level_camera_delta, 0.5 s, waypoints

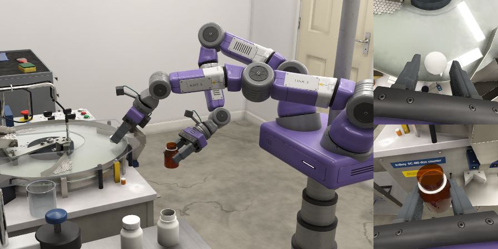R -41 657 1490, -74 46 -49, -55 0 84, 47. L -213 559 1430, -61 79 10, 16 0 99, 53. Camera 1565, 0 34 94, 100 -1 0

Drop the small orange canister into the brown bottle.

R500500500499500500491 L509491495
